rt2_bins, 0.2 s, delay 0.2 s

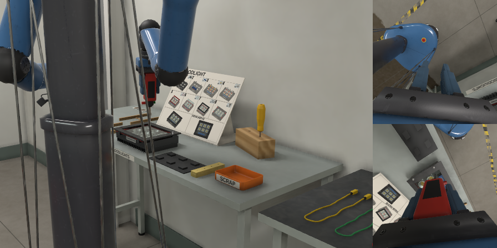R 453 66 246, 7 5 -100, -64 76 0, 46. L 170 230 116, 0 0 -100, 97 25 0, 28. Base. Camera -1061 -647 557, 91 34 -26, 35 -94 0

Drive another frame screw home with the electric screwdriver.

0 127 127 125 125 132 128 157 128 128 128 128 128 128 178 128 128 128
